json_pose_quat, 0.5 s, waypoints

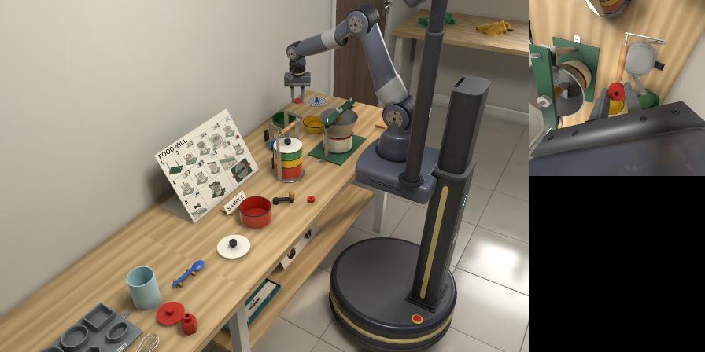R 542 -31 245, 0 0 -100, 86 50 0, 28. Base. Camera -469 1530 1182, 50 -64 -59, -81 -58 -5
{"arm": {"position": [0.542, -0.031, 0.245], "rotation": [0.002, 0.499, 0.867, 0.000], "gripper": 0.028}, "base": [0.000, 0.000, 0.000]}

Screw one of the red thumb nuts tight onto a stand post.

{"arm": {"position": [0.422, -0.182, 0.280], "rotation": [0.001, 0.482, 0.876, 0.000], "gripper": 0.000}}
